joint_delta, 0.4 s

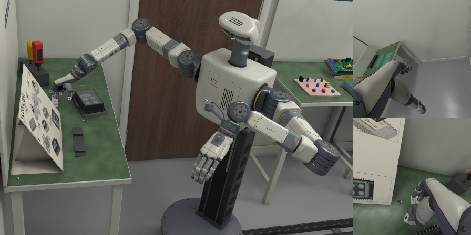R joints 60 103 -85 93 65 -32 73, 426 -679 48, 25 17 -95, 55 -83 0, 14, tips 17 24 106, 18 63 108, 6 43 74, -10 40 66, -21 39 59. L joints 90 57 -69 120 68 -90 59, 524 218 246, 0 0 -100, -100 0 0, 96, tips 15 12 123, 21 -106 124, 4 -106 125, -13 -107 122, -28 -104 102. Torso joints 680. Base. Camera 1523 749 1130, -70 -48 -53, -63 76 14

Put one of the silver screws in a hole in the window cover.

R489468477470458530551495t500505500i500500499m500500500r500501499l501500500 B500500500
